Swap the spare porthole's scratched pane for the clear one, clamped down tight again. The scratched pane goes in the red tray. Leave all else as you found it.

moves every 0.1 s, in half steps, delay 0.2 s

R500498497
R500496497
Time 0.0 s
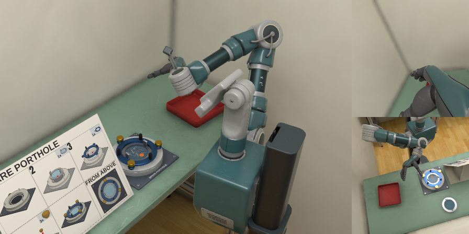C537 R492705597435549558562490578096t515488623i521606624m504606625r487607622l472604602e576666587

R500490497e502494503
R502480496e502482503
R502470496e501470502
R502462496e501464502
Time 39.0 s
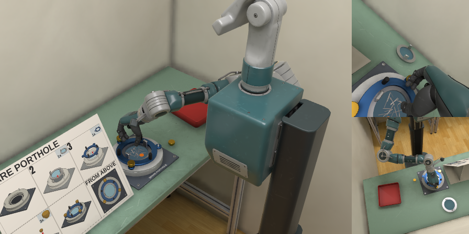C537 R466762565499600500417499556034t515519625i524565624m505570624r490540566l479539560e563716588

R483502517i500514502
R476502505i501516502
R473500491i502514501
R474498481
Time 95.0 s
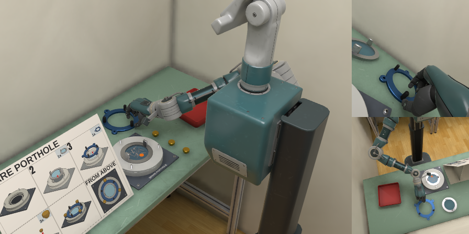C537 R464767603467591525429459556017t515524624i515569626m506544574r490540566l479539559e575705595

R516426466501446499500
R524450449501430499500
R527474437500422500500
R525492430499420499500
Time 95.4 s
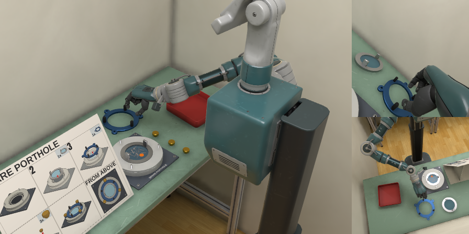C537 R467752597462591514414459530017t515524624i515569626m506544574r490540566l479539559e584692600

R524500429499420499500
R523500430500420500500
R525500430500420500500e445414514
R527502432499422499500
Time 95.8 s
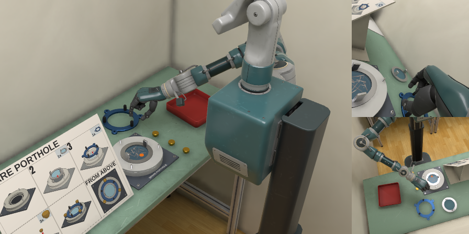C537 R472751582460591492411459479017t515524624i515569626m506544574r490540566l479539559e583677603

R528506433500422497500
R524510440500432497500
R519518452500446497500
R512526467500464497500
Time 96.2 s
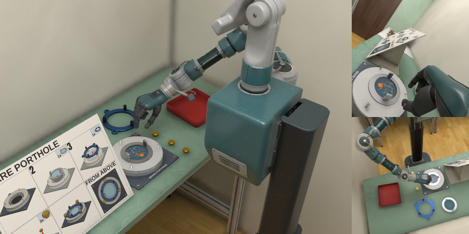C537 R478752569469591473433459438017t515524624i515569626m506544574r490540566l479539559e571668604

R507528484501482499500
R503522494e504540498
hold
R501504499
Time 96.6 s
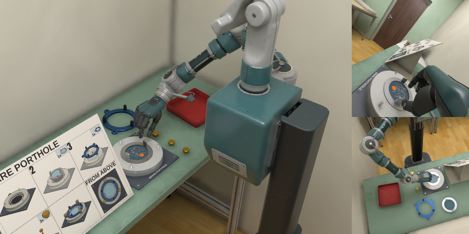C537 R480757565475591468444460428017t515524624i515569626m506544574r490540566l479539559e566671603

hold
hold
R500498497
R501500499
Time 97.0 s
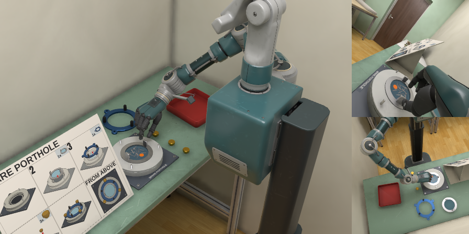C537 R480757565475591469444460428017t515524624i515569626m506544574r490540566l479539559e567673603

R501510499
R500522500
R499528499499500499500
R499528499
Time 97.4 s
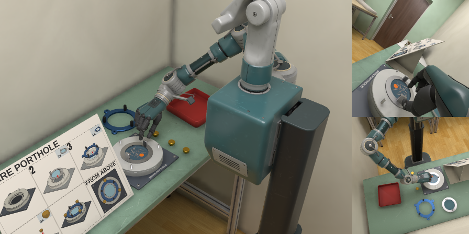C537 R480760565475591469444460428017t515524624i515569626m506544574r490540566l479539559e566674603

R499522499500500500500
R501516499
R500508497
hold
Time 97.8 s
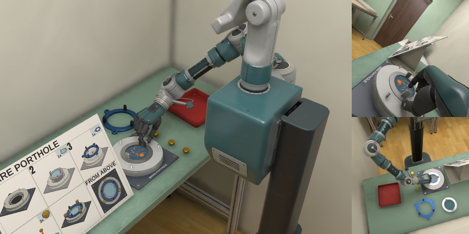C537 R479764566475591468444459428017t515525624i515569626m506544574r490540566l479539559e565678603

R501504496
hold
Rt500501501i501496500
Rt500503501i501493500
Rt500504500
Rt500505500i500493500
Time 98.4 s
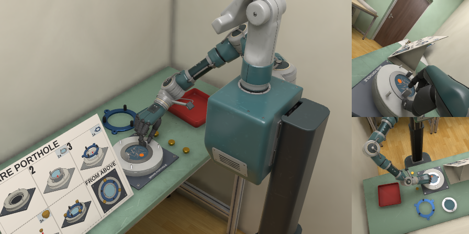C537 R479764566475591468444460428013t515527624i515567626m506544574r490540566l479539559e565678602

Rt500504500i500494500
Rt500504500i501493500
Rt500504500i501493500
Rt499500500i501493500
